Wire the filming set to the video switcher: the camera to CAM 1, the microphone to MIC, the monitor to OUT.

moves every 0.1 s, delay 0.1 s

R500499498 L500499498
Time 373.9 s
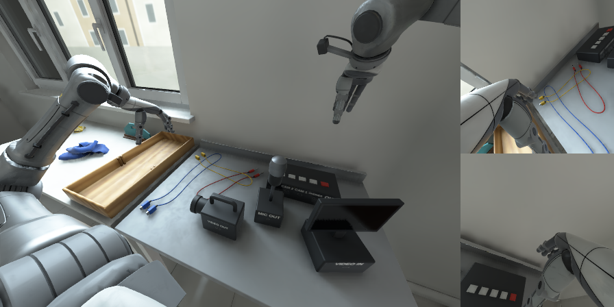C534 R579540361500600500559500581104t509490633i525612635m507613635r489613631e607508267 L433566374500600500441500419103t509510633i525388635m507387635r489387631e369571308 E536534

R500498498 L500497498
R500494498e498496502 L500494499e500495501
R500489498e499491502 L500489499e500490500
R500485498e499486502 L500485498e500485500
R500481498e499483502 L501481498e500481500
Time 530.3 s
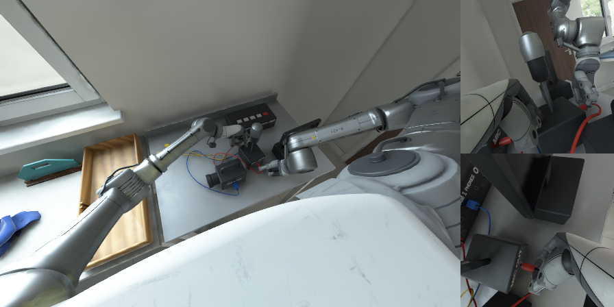C558 R536666331419558509558577528000t518540623i519562624m507547580r489544571e626562323 L518655358549586487418541460000t523452587i519448634m507453580r489457572e422612286 E477558

Rt501506498i501493497m500500499r500500499 Li499497501
Rt501507498m500500498r500500498 Li499498501
Rm500500497 Li500501500
Rr500500498
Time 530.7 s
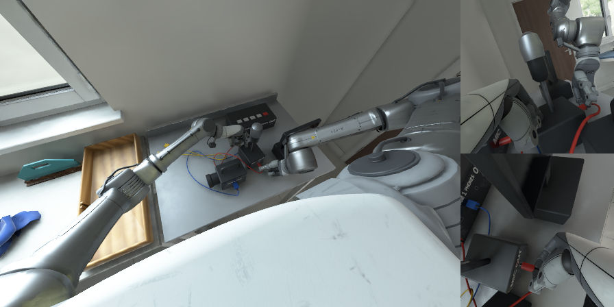C558 R536666331419558510558577528000t518541623i519561624m507547578r489544569e626562323 L518655358549586487418541460000t523452587i518448635m507453580r489457572e422612287 E477558

Rt501507498i501493497m500501498 Li500502499
Rt501508497i501492496r500501498
R499500502t501509497m500500498
R498500503t501510496i502491495r500500498 Li500503499
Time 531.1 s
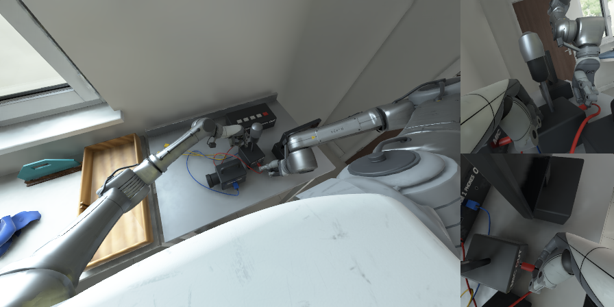C558 R536666331419558510558577528000t518541623i519560624m507547576r489544567e626562323 L518655358550586487418541460000t523452587i519448634m507453580r489457572e422612287 E477558

R497500505
R496500506t501511496i502490495m499500498r500500499
R495500506t501512496i502489495r500501499 Li500502499
R495500506t501513495e495500506
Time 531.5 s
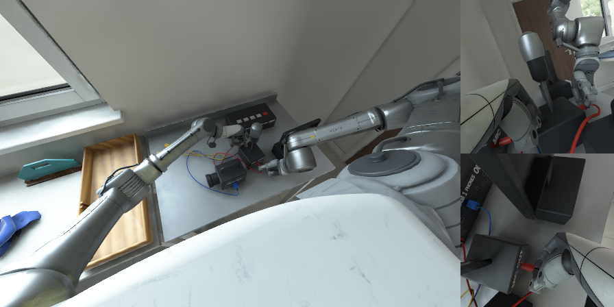C558 R536666332419558510558577528000t518541622i519560623m507547574r489544566e625563323 L518655359549586487418541459000t523452587i519449634m507453580r489457572e422612287 E477558

Rt501513495i502488494r500500499
Rt501514494i502487493m500500499r500500499 Li501504498
R497500504t502515494
Rt502515494i503486493m500501499r500501499
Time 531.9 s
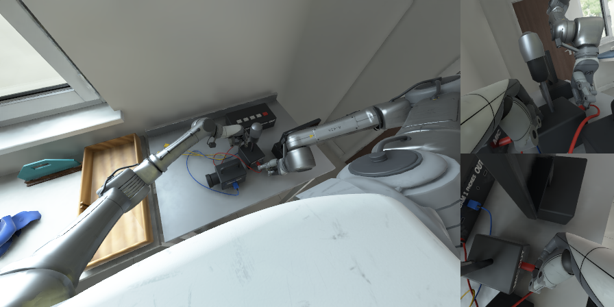C558 R535666332419558510558577528000t518541622i519560623m507547573r489545564e624562324 L518655359549586487418541459000t523452587i519448634m507453580r489457572e422612287 E477558

Rt502516493i503485492m500501499 Li501505498
R496500505t502517493m500501499r500500499 Li501506498
R495500507t502517492i501484491m500500499r500500499 Li501507497
Rt502518492i502483491m500500499r500500499 Li501508497
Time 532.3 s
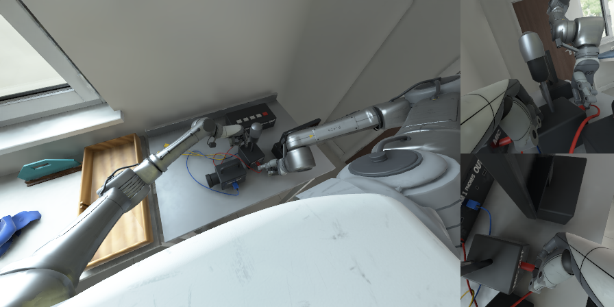C558 R535666332419558509558577528000t518542622i521560623m507548571r489545563e624563325 L518655359549586487418541459000t523452587i519449634m507453580r489457572e422612287 E477558

R495500507t502519491i502482490m500500498 Li501508497
Rt502520491r500500499 Li502510496
Rt502520491i504482490 Li502511495
Rt503521490i504481489r500501499
R496500505t502522490m500500499r500501499 Li502511495
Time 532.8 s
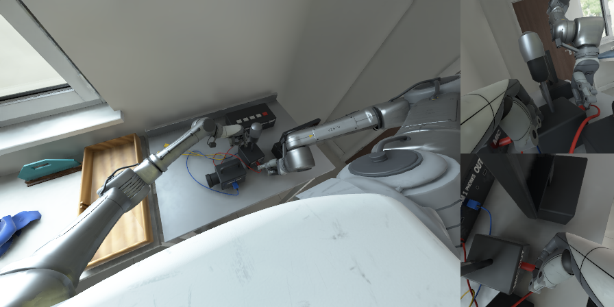C558 R535666333419558509558577528000t518541622i519559623m507548569r489545562e624563325 L518655359549586487418541459000t523452587i519450634m507453580r489457572e422612287 E477558

R498499503t502523489i504480488 Li502512495
R500499500t502523489r500500499
R501499497t502523489 Li500510495
R502499496t503523489m500501499
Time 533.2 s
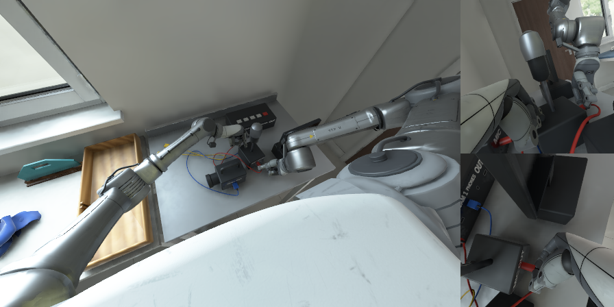C558 R535666332419557510558577528000t518541622i520559623m507548569r489546561e624563324 L518655359549586487418541459000t522452587i523451634m507453580r489457572e422612286 E477558

Rt502520491i503482490
Rt502521490i503481488 Li501508496
Rt503522489i504479487
Rt502522489
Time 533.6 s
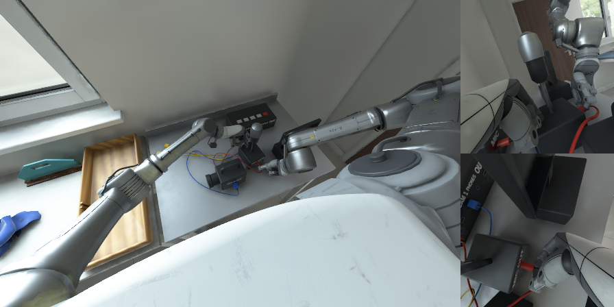C558 R535666331419557509557577529000t518542622i520559623m507549568r489546561e625562323 L519655358550586486418541460000t523452587i519451633m507453580r489457572e422612286 E477558

Rt502519491i503482489m500499501 Li501509496
R501499499t500507495i501493495m500501503r500498504
R500499500t498493499i499507499m500499509r500499506 Li502510495
Rt498489500i498512501m500498510r500497508 Li502510495
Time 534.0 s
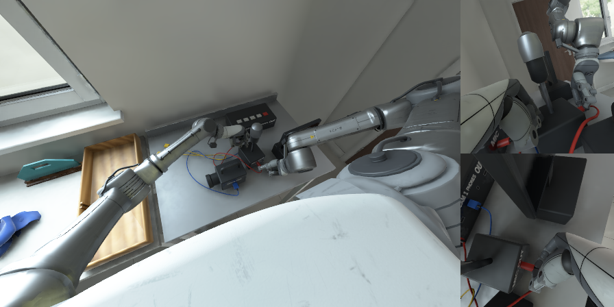C558 R535666331419557509557577529000t518542622i519559623m507549569r489546562e625562323 L519655358550586486418541460000t523452587i519451633m507453580r489457572e422612286 E477558

Rt498488500i498512501r500499507 L498513497
Rt499493501i499507501m500499504 L498509497
R503497499i500501500m500500502 L499504498
R508490498 L499499498
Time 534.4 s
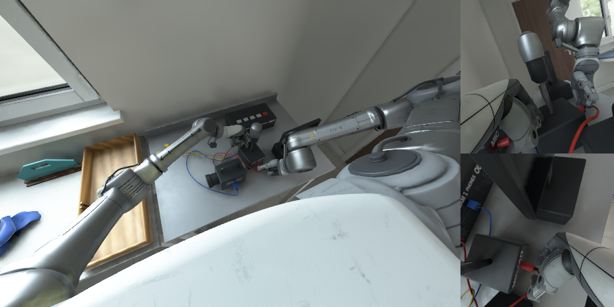C558 R535666331419557509558577528013t516530622i518572624m507547579r489544571e624562323 L518655358549586486418540460000t523452587i519451633m507453580r489457572e422612286 E477558

R511481497t500501500 L500492498
R510473497 L500485498
R508465497 L500477498i498494504e494490507
R506459497 L500473498i498489505e492488508
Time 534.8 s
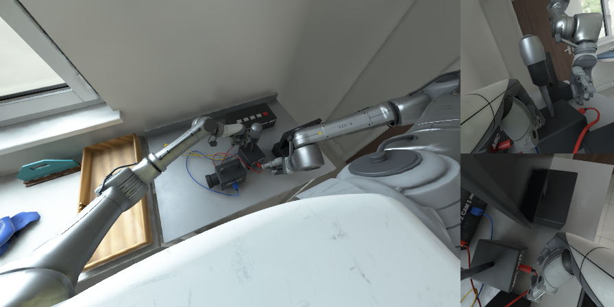C558 R539659330419558510558577528013t516530622i518571624m507547580r489544571e628554319 L519652357548586485417539459000t523452587i521460629m507453580r489457572e420611286 E477558

R504466498 L500476499
R501482498 L500487499i499495502
hold
hold
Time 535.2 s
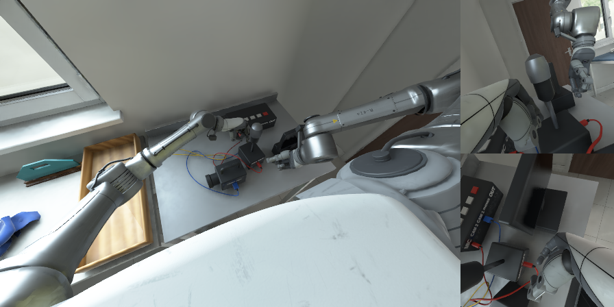C558 R541646330419558510558576528012t516530622i518571624m507547580r489544571e631542316 L519643357548587486417539459000t523452587i519449634m507453580r489457572e418607288 E477558

hold
R500500499 L499499498
hold
Rt499497503i499505505
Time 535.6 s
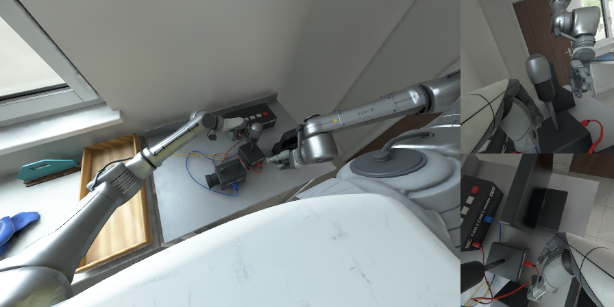C558 R541646330419558509558577528012t516530622i518571624m507547580r489544571e630542315 L519643357548586485417539459000t523452587i519449634m507453580r489457572e417607288 E477558

Rt497486510i498518511
Rt494471512i498531511
Rt494467507i500532504
Rt496475500
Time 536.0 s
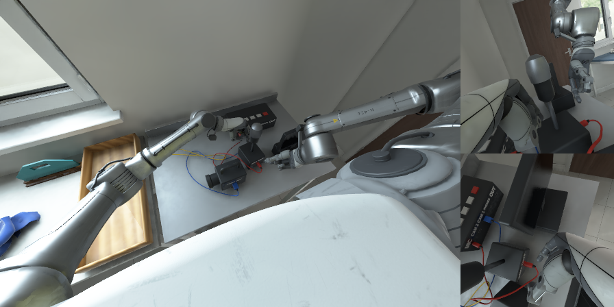C558 R541647330419557509558577528038t513516633i515592635m507547580r489544571e631542315 L519643357548586485417539459000t523452587i519449634m507453580r489457572e417607288 E477558

Ri501508498
Rt499495498
Rt500498499
hold
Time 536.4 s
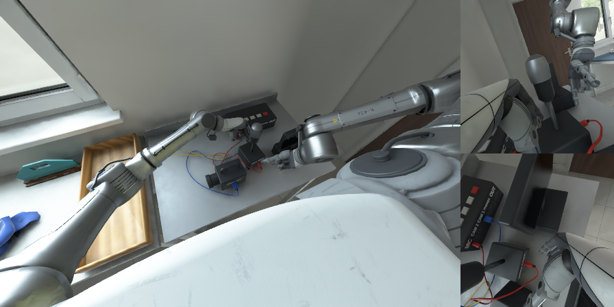C558 R541647330419557509558577528072t509491633i516611634m507547580r489544571e631542315 L519643357548586485417539459000t523452587i519449634m507453580r489457572e417607288 E477558

Rt500502501i500497501 L499499498
Rt501507501i500491501 L489498495
R499499498t502510501i500488501 L475496491499500500500
R489491499500498498500t502511500i500488500 L460494487
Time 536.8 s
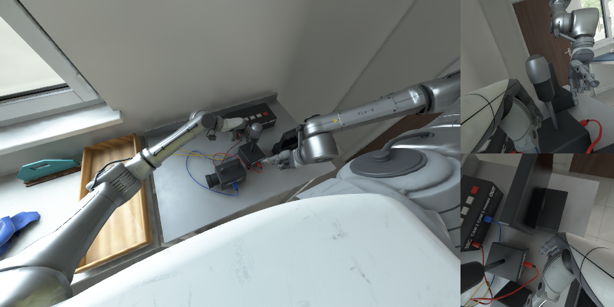C558 R541647330419557509557577528068t509493634i517607635m507547580r489544571e630542315 L517643356548587485417539459000t523452587i519449634m507453580r489457572e416608287 E477558

R476479501498494495500t502510500i500490500 L453492483498499500500
R463471501497491492500t502510500i500490500e480501527 L449492482498499501500
R455468498497490490500t502510500i500490500e470505538 L448492482497499501500
R450469495498489490500t502510500i500489500 L448491482
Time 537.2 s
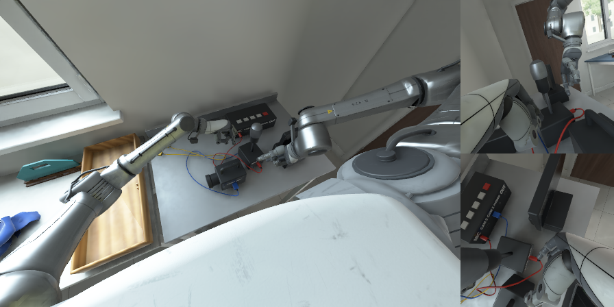C558 R534640330422563503560574531046t511507634i517592635m507547580r489544571e627542321 L500641351548587485418538457000t523452587i519449634m507453580r489457572e401608280 E477558

R448472494499488490500t502510500i500489500 L449492482497499501500
R447475492500488491500t502509500i500489500 L449491482497499502500
R445478491501488491500t501508500i499496500 L450491481498499502500e466487477
R444482491502488491500t501507500i499496500 L450490480498498502500
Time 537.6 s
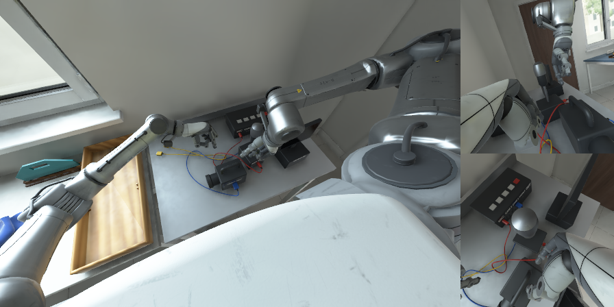C558 R514628328433573490565565540027t513520634i517578635m507547580r489544571e608547340 L479637343546587483418535454000t523452587i519449634m507453580r489457572e386605269 E477558

R442485493504488491500t500501499i501494499e417507539 L449491480498498502500
R441490495505488492500t499498500i500499500e416504530 L449491480498498502500
R441493497505489492500t500501500i500500501e418499522 L450491480497498502500
R442496502506489492500t500505500i500496500e421498513 L450490480497497503500
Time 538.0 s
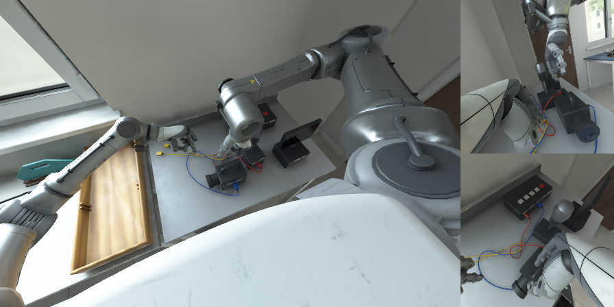C558 R492623325445582483564555553020t514524634i517573635m507547580r489544571e576551356 L459634336544588483419532451000t523452587i519449634m507453580r489457572e373600257 E477558

R443499507508488492500t501518496i502482495m500500497r500500497e428497507 L450490480498497503500
R445502512508488493500t500500501i500501499m500501500r500499500 L451490479498497503500
R448505517509489494500t499497501i499507501m500500501r500500501 L451489480498497503500
R451510523509490494500t499493502 L452490479498497504500
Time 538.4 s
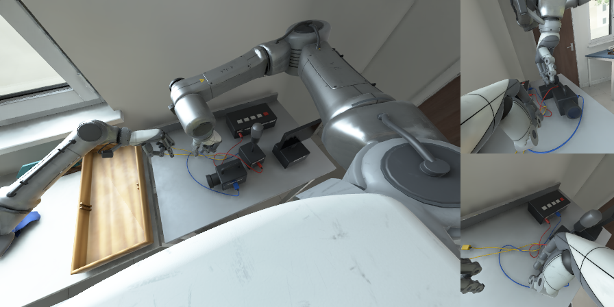C558 R469623328458589482560542568006t516534632i518564633m507547578r489543570e545549359 L438630328542589483420527446000t523452587i519449634m507453580r489457572e362593244 E477558

R453512528509490494500 L452489480498497504500
R457516531509490495500 L452489479498496504500
R460518533510490496500 L452489480498496503500
R463522534510490496500 L453489479498496504500e487476473
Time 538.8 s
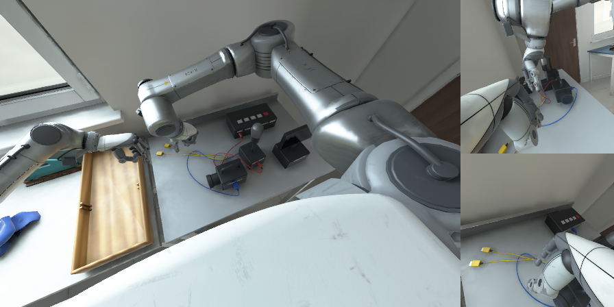C558 R449628339470594488552527581017t515527634i516574635m507547580r489544571e526549356 L418626320538591483422522441000t523452587i519449634m507453580r489457572e355585231 E477558

R464523535509491496500 L454489479498496504500e489476475
R467527534509491497500 L458490481498496504500e492479478
R468529534509491497500 L464491484499497503500e495484483
R472530530508492498500 L472492487499498502500e496486488
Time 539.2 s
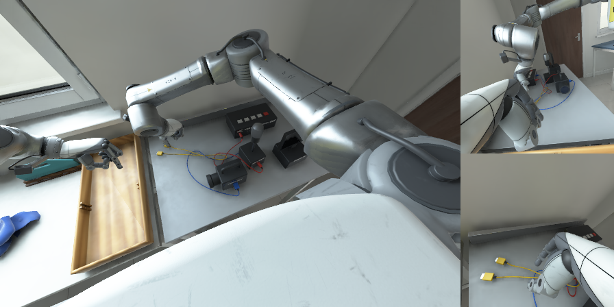C558 R434638353478597495542514590017t515527634i516574635m507547580r489544571e512553351 L399622311535592484425517436000t523452587i519449634m507453580r489457572e351575219 E477558

R476529526507493499500 L478494489499498502500e497489491
R482525520506494499500 L483495491e499495494
R486520515505496500500 L488496493499499501500e499496496
R490515511504497500500 L493497495499499501500e500499499
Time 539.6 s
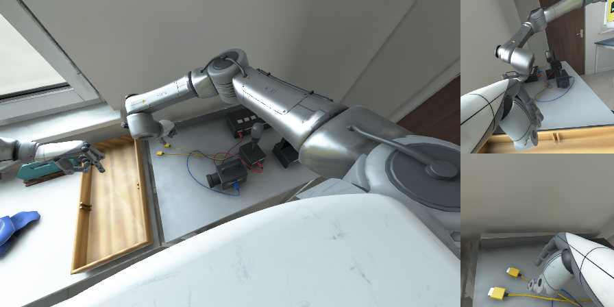C558 R423650363482598502533504594017t515527634i516574635m507547580r489544571e501561344 L388620307533593484426515434000t523452587i519449634m507453580r489457572e350570213 E477558

R494513508503498500500 Le500500502
R498508506
R501503502501499501500
R502499501
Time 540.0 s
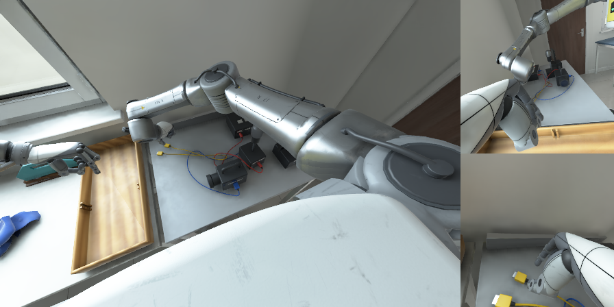C558 R419656367483598505530500596017t515527634i516574635m507547580r489544571e497565340 L386620306532593484427514433000t523452587i519449634m507453580r489457572e349569212 E477558

hold
hold
hold
hold
R502499499
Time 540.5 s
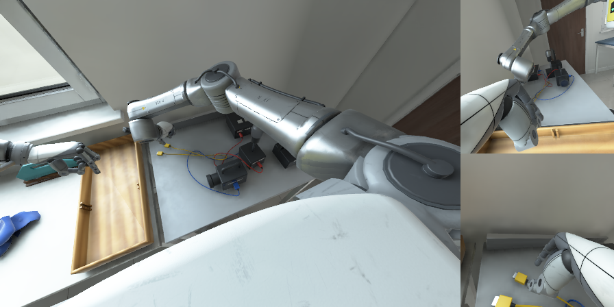C558 R419656367483598505529500596017t515527634i516574635m507547580r489544571e497565340 L386620306532593484427513433000t523452587i519449634m507453580r489457572e349569212 E477558

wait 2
R497514501500499501500
R493528503501498501500
R494532503
R497526502
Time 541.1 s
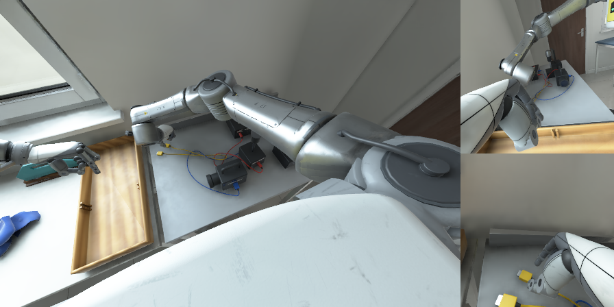C558 R416663368482598505527500596017t515527634i516574635m507547580r489544571e495570338 L386620306532593484427513433000t523452587i519449634m507453580r489457572e349569212 E477558

R500519500
R501512500
R501505499
hold
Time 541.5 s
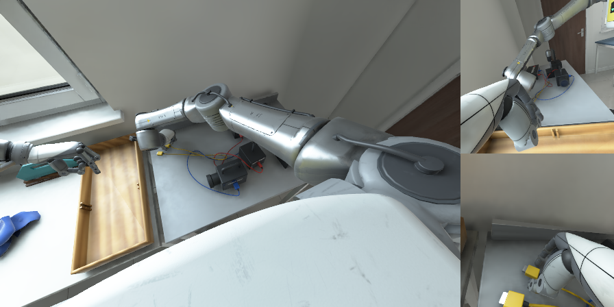C558 R416671369482598505527500596017t515527634i516574635m507547580r489544571e493576333 L386620306532593484427513433000t523452587i519449634m507453580r489457572e349569212 E477558

hold
hold
R502500500
R502501500
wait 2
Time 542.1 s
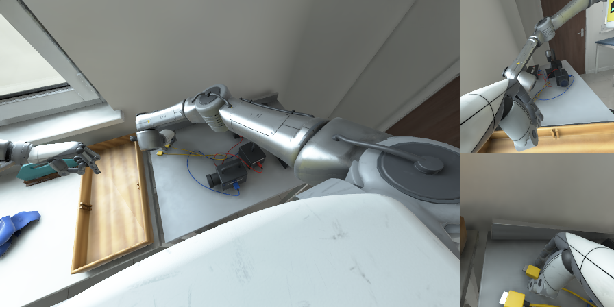C558 R416671369482598505527500596018t515527634i516574635m507547580r489544571e493576333 L386620306532593484427513433000t523452587i519449634m507453580r489457572e349569213 E477558

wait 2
Rt501503500i500499500
R502500499t501506500i500496500
hold
Rt501506500i500496500
Rt501505500i500496500
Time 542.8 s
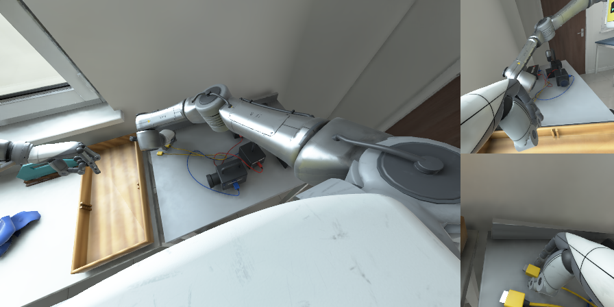C558 R416671368482598505527500596013t515530635i517571635m507547580r489544571e493576333 L386620306532593484427514433000t523452587i519449634m507453580r489457572e349569213 E477558

Rt501506500i500496500
Rt501506499i500496500
Rt500504499i500498500
Rt501507498i501494498m500500498r500500498
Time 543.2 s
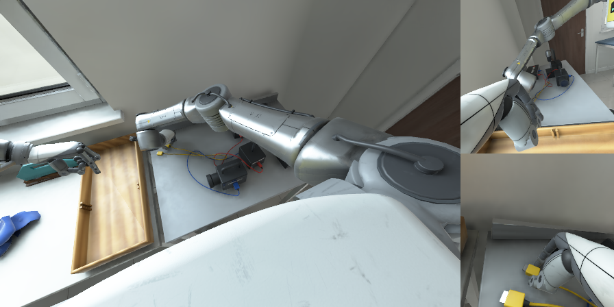C558 R416671369482598505527500596008t516533635i517568636m507547580r489544571e493576333 L386620306532593484427513433000t523452587i519449634m507453580r489457572e349569213 E477558

R501500500t501508498i501493498m500500496r500500497
Rt501509498i501492498r500500497
Rt501509498m500500497r500500497
Rt501509498m500500497r500500497
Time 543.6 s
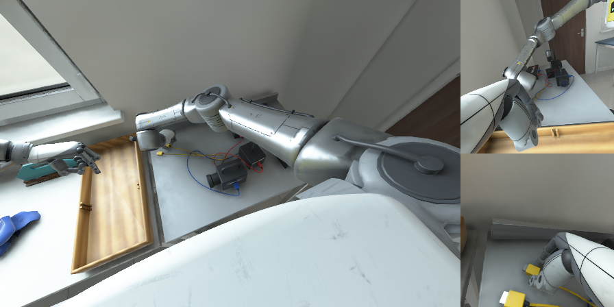C558 R416671369482598505527500596007t516534635i517567635m507547577r489544569e492576333 L386620306532593484427513433000t523452587i519449634m507453580r489457572e349569213 E477558

Rt501509498m500500497r500500497
Rt501509498m500500497r500500497
Rt501509498m500500497r500501497
hold
